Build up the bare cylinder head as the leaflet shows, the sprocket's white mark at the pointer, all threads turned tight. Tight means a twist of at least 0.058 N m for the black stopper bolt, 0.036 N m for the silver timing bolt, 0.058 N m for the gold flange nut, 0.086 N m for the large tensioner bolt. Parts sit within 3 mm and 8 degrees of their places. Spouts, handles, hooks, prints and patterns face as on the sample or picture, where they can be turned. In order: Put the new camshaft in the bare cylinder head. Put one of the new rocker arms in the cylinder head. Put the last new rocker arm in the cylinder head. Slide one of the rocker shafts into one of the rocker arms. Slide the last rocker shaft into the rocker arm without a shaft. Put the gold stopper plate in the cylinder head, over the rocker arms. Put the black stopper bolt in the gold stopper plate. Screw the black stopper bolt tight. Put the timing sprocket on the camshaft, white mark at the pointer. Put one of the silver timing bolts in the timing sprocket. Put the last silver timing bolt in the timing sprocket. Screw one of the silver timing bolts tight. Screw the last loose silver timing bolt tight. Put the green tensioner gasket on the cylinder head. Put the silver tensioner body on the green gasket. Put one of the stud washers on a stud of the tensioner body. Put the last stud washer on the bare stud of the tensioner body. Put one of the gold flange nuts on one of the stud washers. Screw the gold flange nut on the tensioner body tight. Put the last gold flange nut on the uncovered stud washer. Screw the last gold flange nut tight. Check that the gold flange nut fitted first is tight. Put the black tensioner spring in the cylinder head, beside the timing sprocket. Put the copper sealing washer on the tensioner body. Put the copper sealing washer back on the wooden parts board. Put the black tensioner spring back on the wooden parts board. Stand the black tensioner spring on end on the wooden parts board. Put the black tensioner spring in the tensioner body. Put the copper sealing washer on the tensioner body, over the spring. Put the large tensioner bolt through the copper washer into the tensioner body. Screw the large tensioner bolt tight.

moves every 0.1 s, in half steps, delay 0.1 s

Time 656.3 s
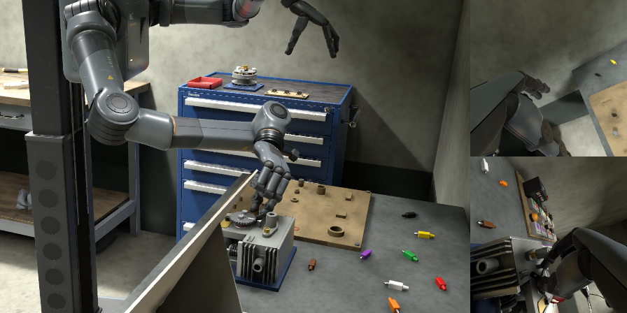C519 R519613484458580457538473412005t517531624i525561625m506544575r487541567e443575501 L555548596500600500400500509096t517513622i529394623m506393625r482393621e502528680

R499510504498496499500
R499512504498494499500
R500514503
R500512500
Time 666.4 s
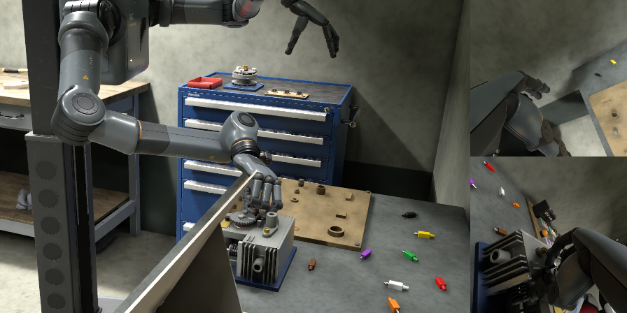C519 R518619482484586451554466423002t517533607i525560609m506544575r487540567e427574496 L555548596500600500400500509096t517513622i529394623m506393625r482393621e502529680

Rt500498501
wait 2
R500504500501500498500t501497502
R498504499504500498500
R498506499507502497500t501497502
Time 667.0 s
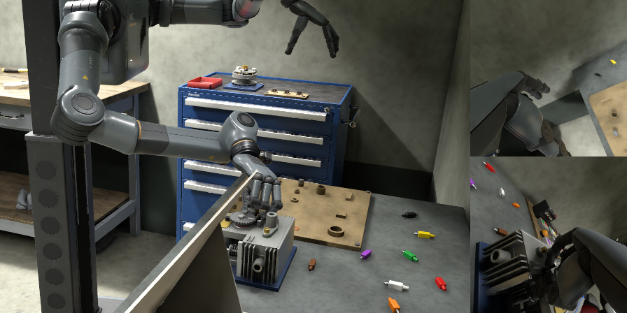C519 R518619482485586452554466423002t517534607i525560609m506544575r487540567e427574496 L555548596500600500400500509096t517513622i529394623m506393625r482393621e502529680

R498506499510502497500
R499506502511502495500t501496502
R499506502509502494500
R499506502508502496500
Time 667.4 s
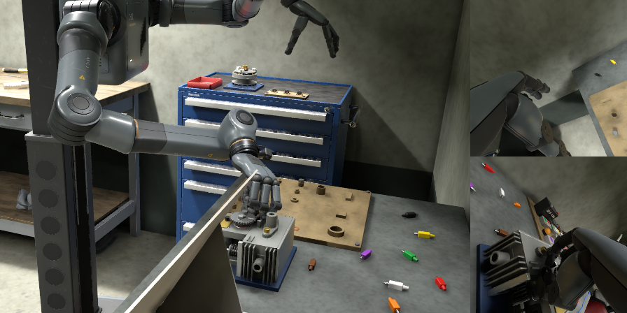C519 R518620482487589457552470420002t517534607i525560609m506544575r487540567e426574496 L555548596500600500400500509096t517513622i529394623m506393625r482393621e502529680

R500506500507500497500
Rt501495503
R499506502
hold
Rt500503501i499495500
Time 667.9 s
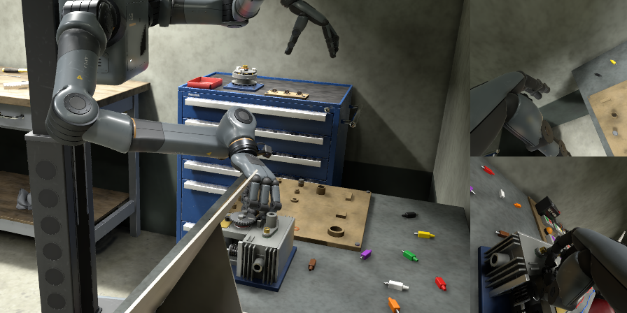C519 R518620483489591461551471419002t517533607i525560609m506544575r487540567e424574496 L555548596500600500400500509096t517513622i529394623m506393625r482393621e502529680

Rt500504501
Rt500504500i499495500
Rt500503500i499495500
Rt501500499i500498498m500500499
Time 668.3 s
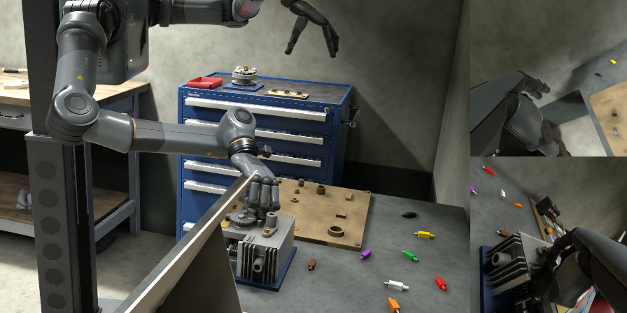C519 R518620483489591461551471419000t516536608i525556610m506544575r487540567e424574496 L555548596500600500400500509096t517513622i529394623m506393625r482393621e502529680

Rt502502498i500496496m500500498r500500498
Rt502504497i500494495m500500497r500500497
Rm500500497r500500497
Rm500500497r500500497
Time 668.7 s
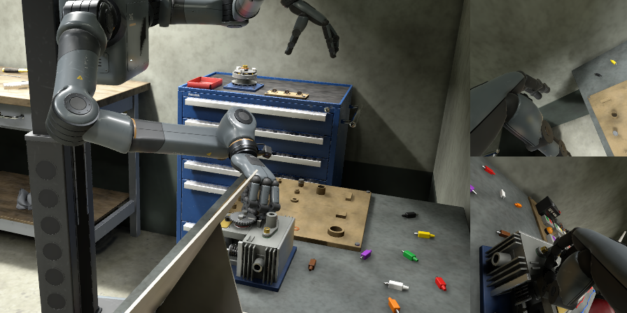C519 R518620483489591461551471419000t516536607i525555609m506544573r487540564e424574496 L555548596500600500400500509096t517513622i529394623m506393625r482393621e502529680

Rm500500497r500500497
Rt502505499m500500497r500500497
hold
Rm500500497r500500497
R498502499
